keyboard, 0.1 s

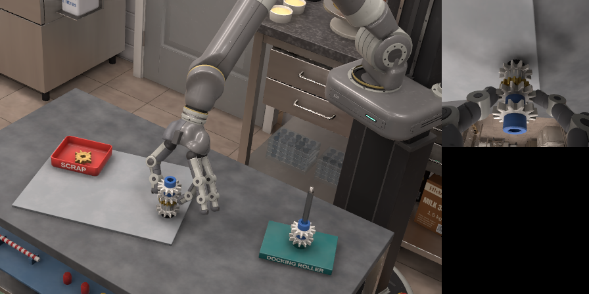R -16 1075 1340, -23 88 -41, 88 0 -48, 46, tips 0 -36 176, 30 108 170, 0 34 178, -30 107 171. Camera 1154, 6 57 82, 100 -10 0

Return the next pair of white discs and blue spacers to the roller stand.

> d1 r3 x15 index 0 -3 2 ring 0 -2 1
